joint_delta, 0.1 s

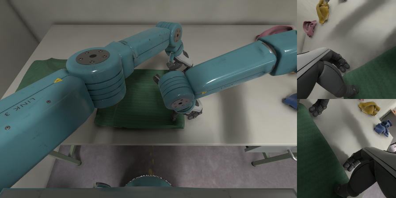R joints 100 21 -113 120 -105 97 -6, 384 -123 827, -5 16 -99, 30 -94 -17, 49, tips 15 15 124, 21 79 126, 4 79 125. L joints 87 -23 -89 16 94 -55 -43, 591 -128 827, 6 19 -98, -25 95 17, 49, tips 15 -15 124, 21 -79 125, 4 -79 125. Torso joints 250. Base. Head 0 57. Camera 161 0 1291, 54 0 -84, 0 -100 0

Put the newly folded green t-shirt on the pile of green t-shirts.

R494500494495491495499501t500500500i500500500m500500500 L494497490493509508493501t500500500i500500500m500501500
